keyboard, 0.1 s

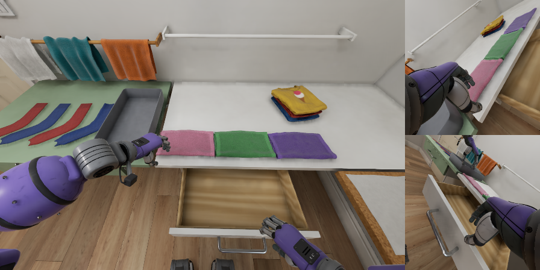R 202 534 29, -10 97 21, -54 -23 81, 34, tips 15 22 125, 21 71 126, 4 71 125, -12 72 121. L -150 464 272, 9 98 16, -53 18 -83, 47, tips 16 -15 125, 21 -78 125, 4 -77 125, -13 -78 122. Base. Head 0 52. Camera 1356, 0 78 62, 100 0 0

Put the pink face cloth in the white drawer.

R> a4 r5 w10 k1 q2 L> w6 k1 e2 j1
